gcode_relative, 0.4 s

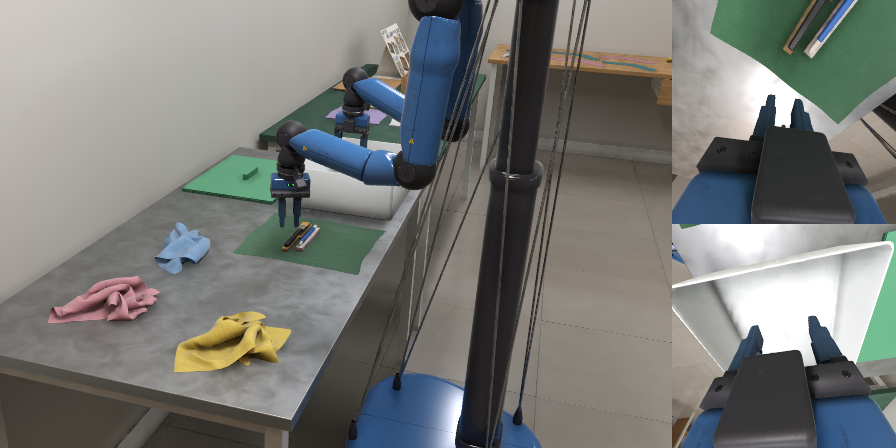R 375 -303 970, 3 -1 -100, 100 0 3, 66. L 413 137 913, 2 -3 -100, -91 -41 -1, 25. Base. Camera -139 1739 1612, 24 -89 -38, -96 -27 4

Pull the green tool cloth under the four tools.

T1 G91 G1 X42.1 Y71.1 Z1.8 A0.1 B-0.6 C-0.1 S58.7
T2 G91 G1 X36.4 Y-13.8 Z-5.5 A1.3 B1.5 C-7.3 S24.5
